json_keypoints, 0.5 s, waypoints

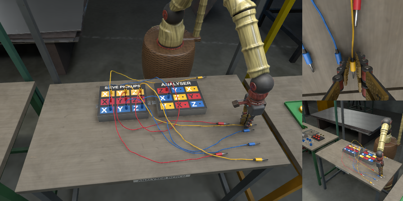R 660 286 23, 1 17 -98, -100 5 0, 13. Base. Camera 1162 -269 809, -66 10 -75, 11 99 3
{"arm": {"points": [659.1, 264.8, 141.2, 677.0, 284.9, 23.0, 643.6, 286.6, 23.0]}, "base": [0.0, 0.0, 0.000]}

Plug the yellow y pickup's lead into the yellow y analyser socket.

{"arm": {"points": [659.1, 263.2, 162.9, 669.6, 276.1, 43.6, 649.6, 277.1, 43.7]}, "base": [0.0, 0.2, 0.000]}
